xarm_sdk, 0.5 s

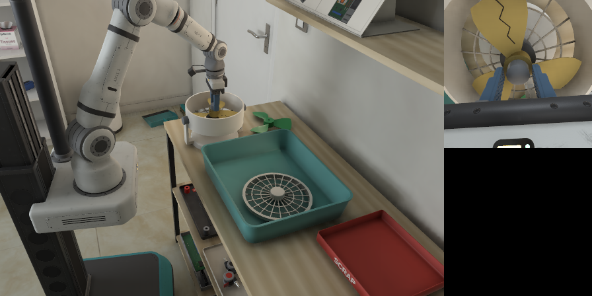R 477 303 162, 0 0 -100, -9 100 0, 41. Base. Camera 293 -967 866, 14 80 -58, 99 -16 2
arm.set_servo_cartesian([476.7, 302.6, 162.4, 179.9, 0.2, -174.6])
arm.set_gripper_position(320)
base.move(0.0, 0.0, 0.0)

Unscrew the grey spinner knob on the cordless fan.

arm.set_servo_cartesian([476.0, 303.0, 162.6, 179.8, 0.3, -238.4])
base.move(0.2, 0.0, 0.0)
